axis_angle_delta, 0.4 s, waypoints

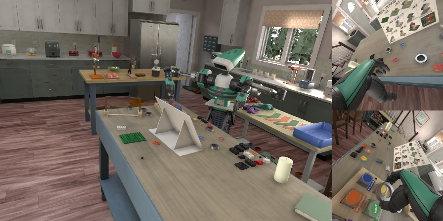R 434 -336 192, 0 0 -100, 63 78 0, 51, tips 15 14 124, 24 80 125, 6 79 125, -10 43 56, -22 42 51. L 441 272 193, -1 0 -100, -100 0 1, 65, tips 15 -7 124, 24 -86 126, 6 -87 125, -10 -41 66, -21 -39 60. Base. Camera 2204 705 770, -80 -49 -34, -54 84 8

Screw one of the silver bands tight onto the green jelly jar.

right position: -0.2 -3.7 -1.8; rotation: 0.01 -0.01 1.00 29.2; gripper: 3.6; thumb: 0.2 2.4 -0.4; index: -0.1 -1.3 -0.2; middle: 0.1 -1.0 -0.2; ring: 0.0 0.0 0.0; little: 0.0 0.0 0.0
left position: 0.0 0.0 0.0; gripper: 6.5; thumb: 0.0 0.0 -0.1; index: 0.0 0.0 0.0; middle: 0.0 0.0 0.0; little: 0.0 0.0 -0.1
base: 0.0 0.0 0.0
